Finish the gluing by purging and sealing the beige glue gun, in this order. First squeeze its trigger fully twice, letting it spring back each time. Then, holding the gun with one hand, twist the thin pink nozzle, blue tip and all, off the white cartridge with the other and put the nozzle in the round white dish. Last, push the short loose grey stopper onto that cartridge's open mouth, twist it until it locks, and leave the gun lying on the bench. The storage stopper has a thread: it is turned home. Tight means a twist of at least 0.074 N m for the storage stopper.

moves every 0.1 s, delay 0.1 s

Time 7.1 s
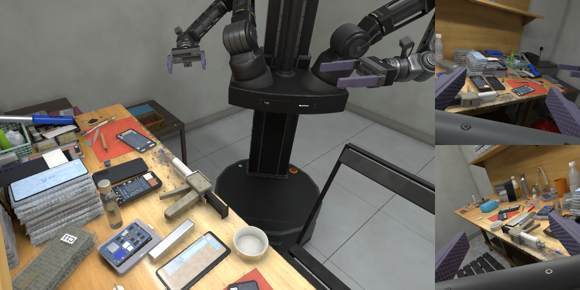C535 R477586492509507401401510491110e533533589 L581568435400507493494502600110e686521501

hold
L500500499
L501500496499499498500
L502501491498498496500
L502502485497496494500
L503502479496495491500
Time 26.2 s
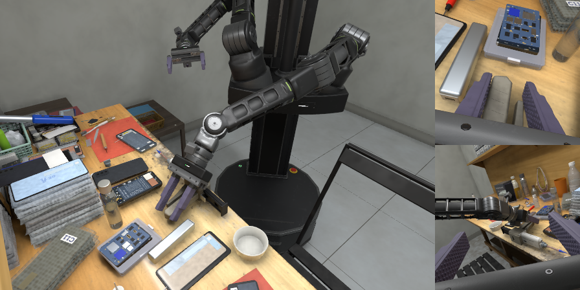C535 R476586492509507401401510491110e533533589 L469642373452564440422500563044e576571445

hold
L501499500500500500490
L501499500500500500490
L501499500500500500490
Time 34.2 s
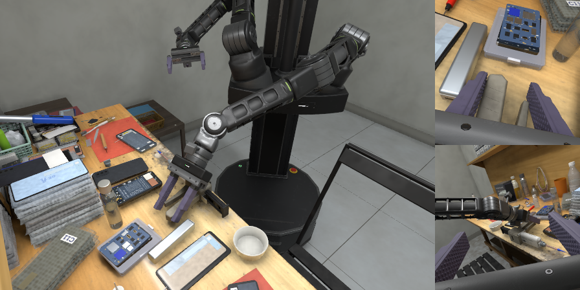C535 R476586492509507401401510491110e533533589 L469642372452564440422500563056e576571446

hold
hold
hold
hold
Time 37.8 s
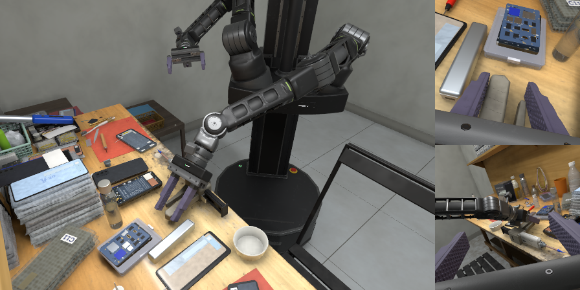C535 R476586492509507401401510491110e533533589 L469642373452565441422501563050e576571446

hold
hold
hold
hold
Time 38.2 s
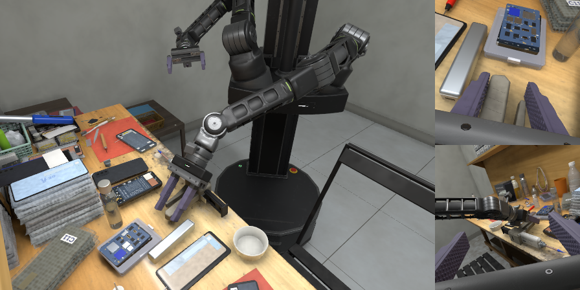C535 R476586492509507401401510491110e533533589 L469642373452565440422501563050e576571446

hold
hold
hold
hold
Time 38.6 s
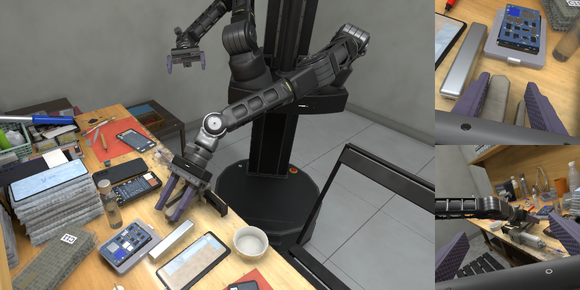C535 R476586492509507401401510491110e533533589 L469642372452565440422501563049e576571446

hold
hold
hold
hold
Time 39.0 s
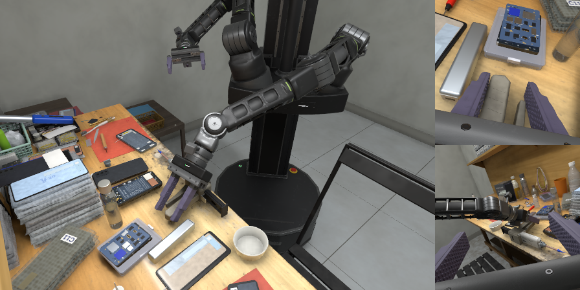C535 R476586492509507401401510491110e533533589 L470642372452564441422501563049e576571446

hold
hold
hold
hold
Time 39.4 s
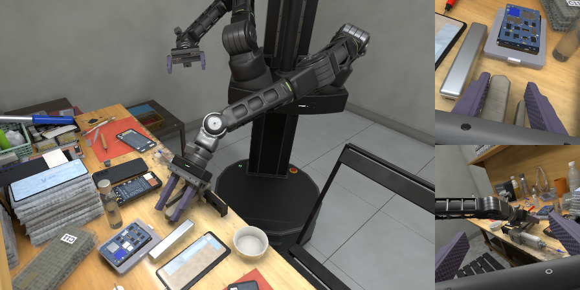C535 R476586492509507401401510491110e533533589 L470642372452564441423501563049e576571446

hold
hold
L501499501500500501490
hold
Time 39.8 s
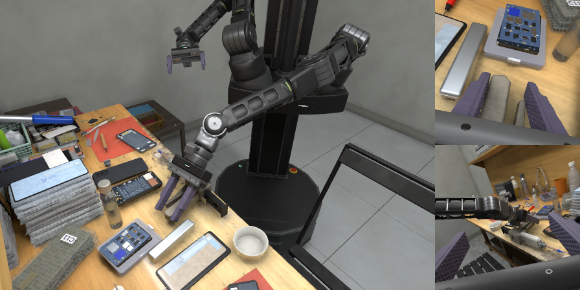C535 R476586492509507401401510491110e533533589 L470642372452564441423501563049e576571446

hold
L500500500
L500500500500499500490
L500499500500500500490
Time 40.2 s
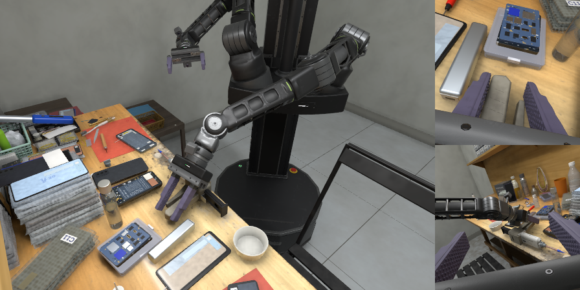C535 R476586492509507401401510491110e533533589 L470642373452564441423500563047e576571445

L501499500500500500490
hold
hold
hold
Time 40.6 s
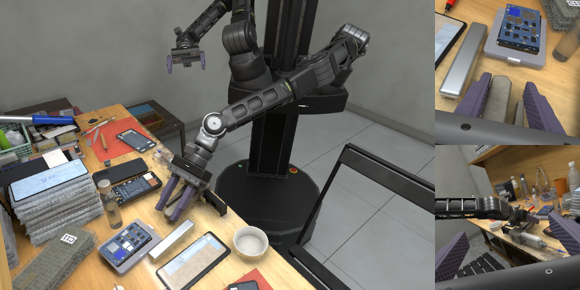C535 R476586492509507401401510491110e533533589 L469642373452564440422500563046e576571446

hold
hold
hold
hold
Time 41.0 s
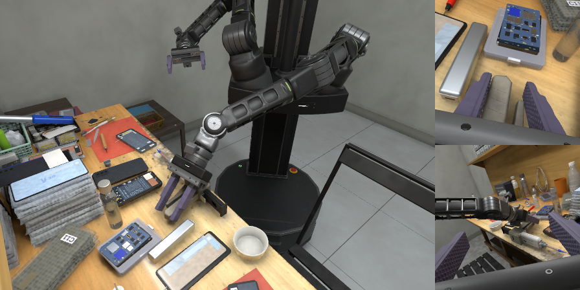C535 R476586492509507401401510491110e533533589 L469642373452564440422500563045e576571446

hold
hold
hold
hold
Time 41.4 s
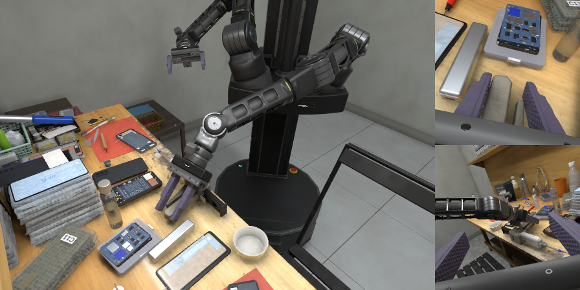C535 R476586492509507401401510491110e533533589 L469642372452564440422500563045e576571446

hold
hold
hold
hold
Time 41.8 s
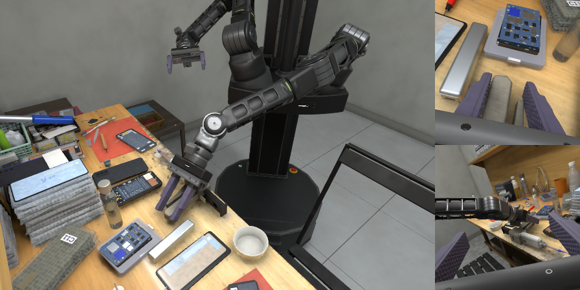C535 R476586492509507401401510491110e533533589 L469642372452564440422501563045e576571446

hold
hold
hold
hold
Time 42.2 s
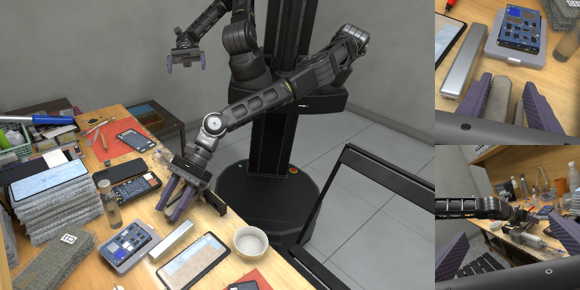C535 R476586492509507401401510491110e533533589 L470642372452564440422501563045e576571446

hold
L501499501500500500490
hold
hold
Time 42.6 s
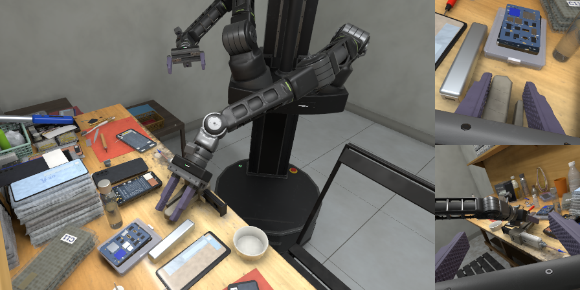C535 R476586492509507401401510491110e533533589 L469642372452564440422501563044e576571446

hold
L500499501500500500490
L500499500500500500490
L501499500500500501490
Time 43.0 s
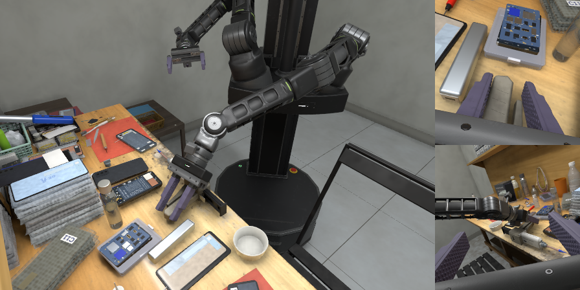C535 R476586492509507401401510491110e533533589 L469642373452564440422501563042e576571446

hold
hold
L501500501500500500500
hold
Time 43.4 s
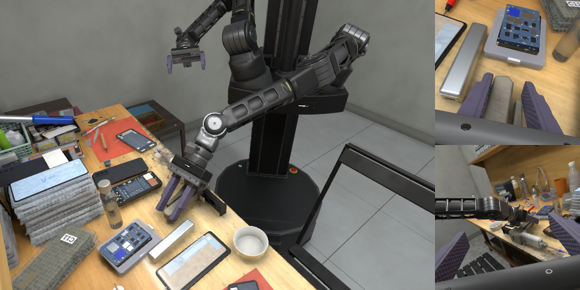C535 R476586492509507401401510491110e533533589 L470642373452564440422500563041e576571445

hold
hold
L500499500
hold
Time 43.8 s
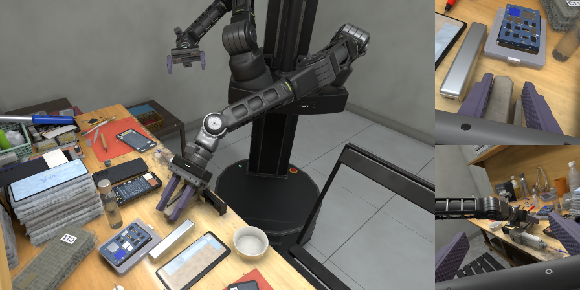C535 R476586492509507401401510491110e533533589 L470642373452564440422500563041e576571445

L500499500500500500513
hold
L501499501500500500527
L500499502500502501500
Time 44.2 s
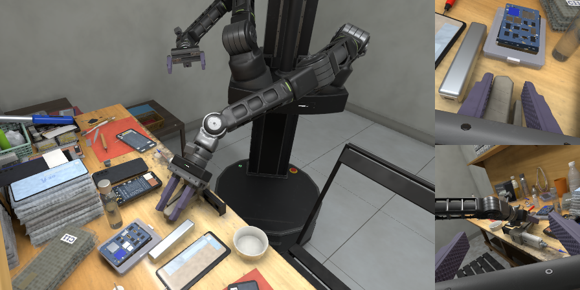C535 R476586492509507401401510491110e533533589 L469642373452564441423501563042e576571446

L498499504500504500528
L498499505500504500500
L497499506500504500517
L497499505500505500500
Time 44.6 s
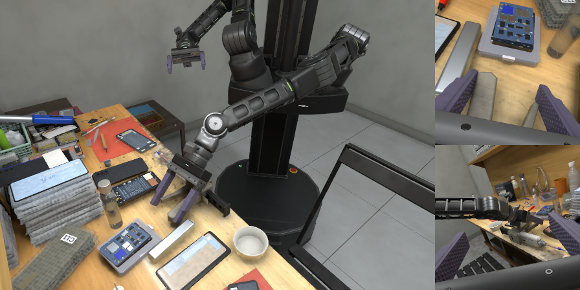C535 R476586492509507401401510491110e533533589 L468642374449564443425500566082e577571445

L497499505500505500500
L498500504
L499499503500502501500
L500494502
